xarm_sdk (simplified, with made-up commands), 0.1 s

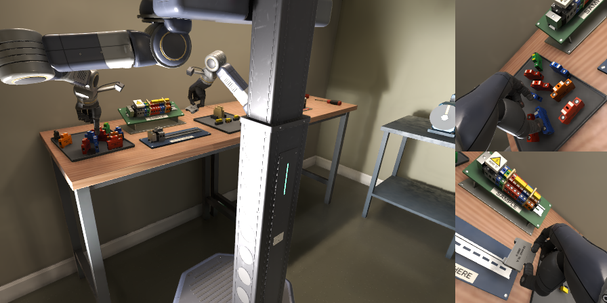R 423 -109 939, 0 0 -100, 100 0 0, 12, tips 18 28 107, 17 65 108, 6 45 64, -10 42 58, -22 41 52. L 467 305 903, 3 -1 -100, -98 21 -3, 23, tips 15 -20 125, 15 -73 126, 6 -44 74, -10 -40 66, -21 -39 59. Base. Camera -579 570 1235, 70 -60 -39, -65 -76 3
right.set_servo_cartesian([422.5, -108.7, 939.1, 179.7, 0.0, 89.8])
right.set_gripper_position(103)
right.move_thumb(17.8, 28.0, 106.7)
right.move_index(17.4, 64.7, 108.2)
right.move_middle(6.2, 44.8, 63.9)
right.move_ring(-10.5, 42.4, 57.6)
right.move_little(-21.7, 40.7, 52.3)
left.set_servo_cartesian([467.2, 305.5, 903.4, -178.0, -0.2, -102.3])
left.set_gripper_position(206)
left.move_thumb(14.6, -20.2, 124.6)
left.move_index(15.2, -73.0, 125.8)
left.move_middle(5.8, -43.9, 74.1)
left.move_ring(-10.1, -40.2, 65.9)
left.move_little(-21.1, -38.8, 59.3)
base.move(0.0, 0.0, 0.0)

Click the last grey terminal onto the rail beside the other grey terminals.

right.set_servo_cartesian([422.6, -106.6, 942.7, 179.8, -0.5, 89.8])
right.set_gripper_position(0)
right.move_thumb(17.3, 29.9, 105.1)
right.move_index(18.0, 59.8, 106.6)
right.move_middle(6.2, 44.8, 64.0)
right.move_ring(-10.2, 42.2, 57.4)
right.move_little(-21.2, 40.3, 52.9)
left.set_servo_cartesian([467.6, 305.5, 903.3, -178.1, -0.1, -102.3])
left.set_gripper_position(210)
left.move_thumb(14.7, -20.3, 124.6)
left.move_index(15.0, -73.5, 125.8)
left.move_middle(5.7, -44.0, 74.3)
left.move_ring(-10.2, -40.3, 66.1)
left.move_little(-21.0, -38.9, 58.5)
